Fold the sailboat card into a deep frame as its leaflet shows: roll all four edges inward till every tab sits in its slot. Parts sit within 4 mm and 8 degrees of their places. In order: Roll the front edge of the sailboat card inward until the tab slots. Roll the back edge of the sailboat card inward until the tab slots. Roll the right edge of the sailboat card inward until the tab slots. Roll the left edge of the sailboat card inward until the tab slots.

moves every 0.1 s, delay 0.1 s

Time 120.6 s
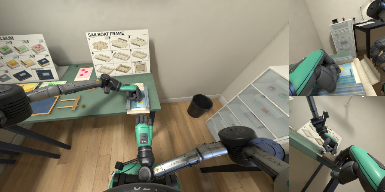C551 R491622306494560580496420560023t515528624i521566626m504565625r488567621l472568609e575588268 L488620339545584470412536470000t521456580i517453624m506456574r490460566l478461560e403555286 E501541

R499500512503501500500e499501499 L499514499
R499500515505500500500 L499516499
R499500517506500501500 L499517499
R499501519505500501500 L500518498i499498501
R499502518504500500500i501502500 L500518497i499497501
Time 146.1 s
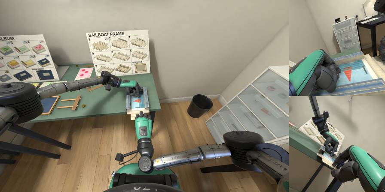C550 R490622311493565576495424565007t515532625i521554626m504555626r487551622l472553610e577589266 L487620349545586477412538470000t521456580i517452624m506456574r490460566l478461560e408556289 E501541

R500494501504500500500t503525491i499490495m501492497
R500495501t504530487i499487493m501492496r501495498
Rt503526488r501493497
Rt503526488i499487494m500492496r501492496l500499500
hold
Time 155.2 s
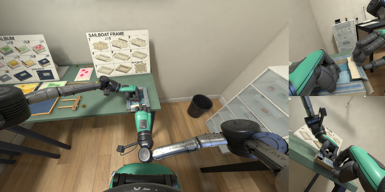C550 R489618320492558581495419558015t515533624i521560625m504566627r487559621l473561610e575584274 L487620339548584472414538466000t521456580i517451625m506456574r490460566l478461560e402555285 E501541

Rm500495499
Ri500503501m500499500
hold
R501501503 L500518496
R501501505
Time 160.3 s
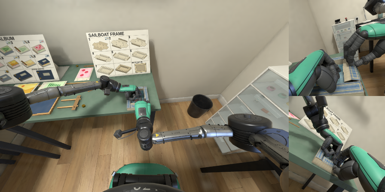C550 R490617325495580560494440580005t517544621i521562625m504566627r487563621l473564610e578579277 L488620340547584472414538466000t521456581i517450625m506456574r490460566l478461560e402556285 E501541

Rt500497501m500492497
Rt499495501m500491496
Rt499493501m501491496 Li499498500
R501503501501501500500t499487502i500504500m501495496r500504500l500504500
R501500498503501500500t499485503
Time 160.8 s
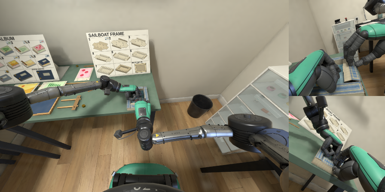C550 R490617326495579561494439579008t516540622i521562625m504565626r487563621l473565610e578579277 L488620340547583472414538466000t521456581i517450625m506456574r490460566l478461560e402556286 E501541

R501498496504500500500t499488502m500496497 Li499497500
R501497495504500501500t499495501
R501498497503500501500t500499500m499496498
R500499498502500500500t500501500
R500500500502500500500t500505500i500496500m500502501r500496500l500496500 Li498497500
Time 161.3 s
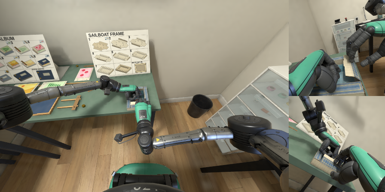C550 R490615323495575566494434575022t515527624i521566625m504562623r487567621l473568610e578580276 L488620340547583472414538466000t521456581i517450625m506456574r490460566l478461560e402556286 E501541

hold
R500502502501500500500t500502500i500499500m500503502 Li498496500
Rt501511497i500496499m500497500
R500502503t500501500i500499500m500496500
R500502503500500500500t501507498i500496499m500499499e499497503
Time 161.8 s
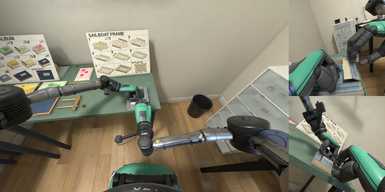C550 R490615323495573568494432573012t516536623i521561625m504564625r487563621l472564610e578580276 L488620340547583472414538466000t521456581i517450625m506456574r490460566l478461560e402556286 E501541

R500502503t499496502i500501501m500499501
R500503504 Li498496500
R500503504498500500500
R500504504497500500500t500498500
R500505505496500500500
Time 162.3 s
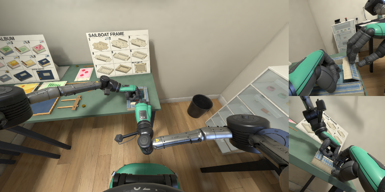C550 R490616324495574567494433574014t515532625i521562626m504562626r487563621l472564610e578579277 L488620340547583472414538466000t521456581i517450625m506456574r490460566l478461560e402556286 E501541

R500506505495500500500 Li498496500
R500504504496500500500 Li498496501
R500503503
Rm500500499 Li498495500
hold
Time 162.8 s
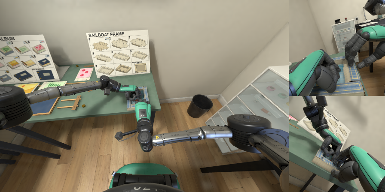C550 R490618325495577563494437577015t515532624i521562626m504562626r487563621l472564610e578579277 L487620340547583472414538466000t521456581i517449625m506456574r490460566l478461560e402556286 E501541

hold
Li498496500
hold
R500502504
hold
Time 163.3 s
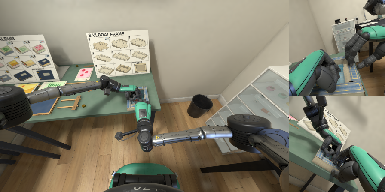C550 R490618325495577563494437577015t515532624i521562626m504562625r487563621l472564610e578579277 L487620340547583472414538466000t521456581i517449625m506456574r490460566l478461560e402556286 E501541

Rm500500501
hold
hold
hold
hold
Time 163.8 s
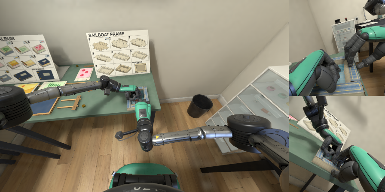C550 R490618326495577563494437577015t515532624i521562626m504562625r487563621l472564610e578579277 L488620340547583472414538466000t521456581i517449625m506456574r490460566l478461560e402556286 E501541

L499508499
L500502500
R500501502 L501498500i499497500
L500496500
L499496500496501502500i499498500
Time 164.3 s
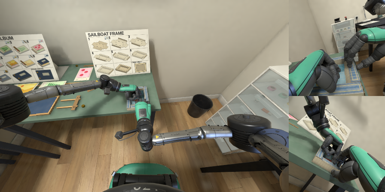C551 R490618325495578563494437577015t515532624i521562626m504562626r487563621l472564610e578579276 L487620339546584471413536466000t521456581i517449625m506456574r490460566l478461560e401554284 E501541

R500500499501500500500 L499498500493503503500i500501500
Rm499500500 L499500499491504503500i500502500
R500502500501500500500 L499502497491504503500
L499501495495503502500
L500501493t500500499
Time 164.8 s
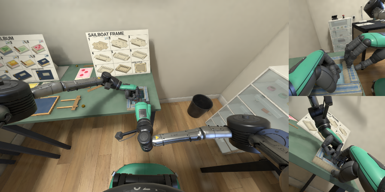C551 R490618325495577564494436576015t515532624i521562626m503562626r487563621l472564610e578579276 L487619338540582458410527467000t521456581i517453624m506456574r490460566l478461560e406553288 E501541

L501501491
R500501501m501500499 L501501491
L501501493
R500501501 L501501494
R500501501 L501501494
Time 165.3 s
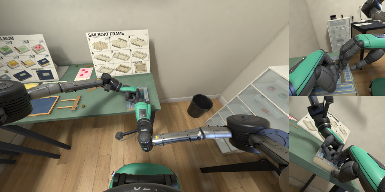C551 R490618326495577564494436576016t515531624i521562626m504562625r487563621l472564610e578580276 L487619334540582458410527467000t521456580i517453624m506456574r490460566l478461560e404552287 E501541

R500501502m500500501 L501501494i500498501
R500502502t501502500 L501501494
R500502503 L501501494
R500503503 L502501494
Rm500499500 L502501494
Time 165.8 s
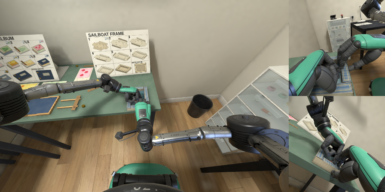C551 R490618326495577564494436576017t514530625i521562626m504562625r487563621l472564610e578580276 L487619333540582459410527467000t521456580i517451625m506456574r490460566l478461560e402552286 E501541

Rt501503500 L502501494
R500504503t501504500 L502501493
Ri501500500 L502501493i500501500
Rt502504499i501500499 L503501493
R501504504 Li500503499
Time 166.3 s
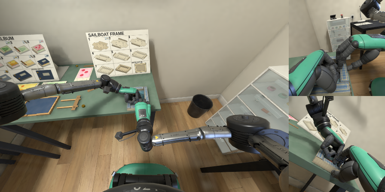C551 R490618326495577564494436576016t514531625i521561625m504562626r487563621l472564610e578580276 L487619332540582459410527467000t521456580i517450625m506456574r490460566l478461560e401552285 E501541

L503502494
Rt503504499
R500504504t502504499i500502500r500498500l500498500 Li501503499
Rt502506498i499500500m500498499r500495500l500495500
Rt502508498i499499500
L502501495
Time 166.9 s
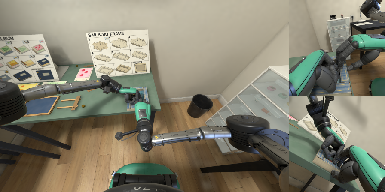C551 R489619326495577564494436576016t514531624i521561624m504562625r487560622l472561610e577580276 L487620331540582459410527467000t521456580i517451625m506456574r490460566l478461560e401552285 E501541

R501504503r500499500 L502501498
R502504502 L502501501
R502504500r500498499 L502500503
R502503499 L501499505
R502500498499500500500 L499498507501499500500
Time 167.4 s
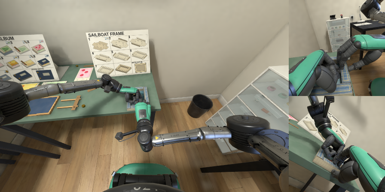C551 R490619325495576564494435576015t514532624i521562625m504564625r487561622l472559610e578580276 L487620333539582458409527467000t521456580i518454624m506456574r490460566l478461560e403552286 E501541

R502495497498500500500t500505499m500495498 L498496508503498500500
R501491497498500500500t500504499m500496499r501499500 L498494508506498500500
R500489496t500504499m500496499e501495504 L498492507509497501500
R500490496499500500500t500506499i500498500 L498491507511496501500
R500490497t500507498i500497499m500495498r500499500 L497492506511496500500
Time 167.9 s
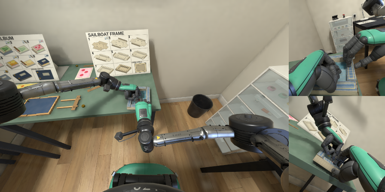C551 R490615323495578562494437578012t516535623i521561625m504563626r488559622l472559610e579579276 L486617337540586468411530466000t521456580i518455624m506456574r490460566l478461560e401551285 E501541

R500489498m501494498 L498494504507498500500
R500490498t499504499i500498500m501495498l500499500
R500494499499500500500t499493502i500503501m500501500r500504500l500505500 Lt500499500
hold
hold
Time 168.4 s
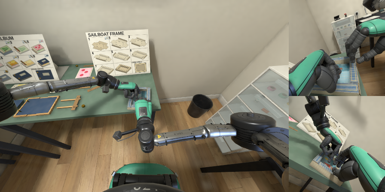C551 R490611323495579561494439579009t515536623i521560625m504560625r488560621l472562610e579577277 L486615339541588477411532467000t521456580i518455624m506456574r490460566l478461560e397549284 E501541

hold
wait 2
R500499499
R500499498
hold
hold
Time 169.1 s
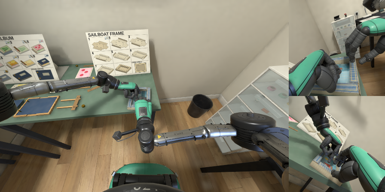C551 R490611322495579561494439579015t515532624i521562625m504562625r488563622l472564610e579577277 L486615338541588477411532467000t521456580i518455624m506456574r490460566l478461560e398549284 E501541

R500499500
hold
R500498498501500500500t500495500i500505500m500505500r500505500l500505500 L500496500
R501494494t500490500i500510500m500510500r500510500l501509500 L500488500
R503490491502500500500t500485500i500515500m500513500r500513500l500514500 L500482500
R505488492503500500500t500483500i500517500m500514500r500517500l500517499 L500480500
R507489493503500500500t500482500i500517500m500516500r500516500l500515499 L499481499501499500500
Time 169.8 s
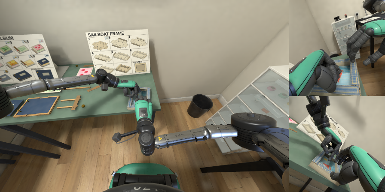C551 R491608320495578563494437578034t515522625i521572625m504571625r488572622l473574610e580577276 L486611339541588477411532467000t521456580i518455624m506456574r490460566l478461560e396547283 E501541

R508489495502500500500t500482500i500517500m500518500r500518500l500514498e508494500 L497483498501498499500
R510490496502499500500t500483500i500514501m500520500r500518500l500513496e511492500 L494484496502497498500i499498501
R512490496503498500500t501484499i500514500m500519500r500517500l500512495e516491497 L489484494504495498500
R515490496503497501500t501488498m500513500r500509500e520490495 L485486491506493497500
R517489495503496501500i500507498r500506499l500506497 L480486488507490496500
